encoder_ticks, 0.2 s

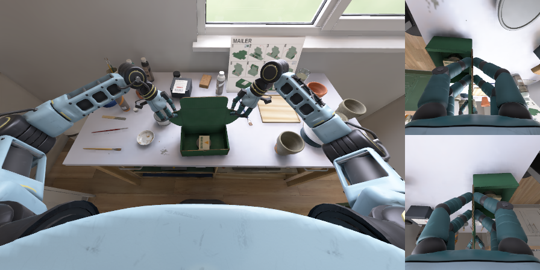R joints 51 37 -48 89 76 -90 -142, 518 -145 917, -1 37 -93, -100 -2 0, 0, tips 19 -6 130, 19 8 131, -19 8 131, -19 -6 130. L joints 65 48 -71 97 -93 74 51, 502 142 918, 5 -37 -93, 99 12 0, 0, tips 18 6 131, 19 -7 131, -19 -7 131, -19 6 130. Torso joints 711. Base. Head 1 60. Camera 122 1 1394, 50 1 -86, 1 -100 0
2630,2472,1499,3060,2914,1025,428,0,19,-6,130,19,8,131,-19,8,131,-19,-6,130,2791,2600,1236,3156,992,2892,2632,0,18,6,131,19,-7,131,-19,-7,131,-19,6,130,711,0,0,2048,2056,2726

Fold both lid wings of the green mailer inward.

2596,2503,1511,3140,2879,1051,581,0,19,6,125,19,-11,121,-19,-12,121,-19,11,121,2782,2627,1232,3226,940,2869,2806,0,18,-6,125,19,11,121,-19,11,121,-19,-10,121,711,0,0,2048,2056,2726
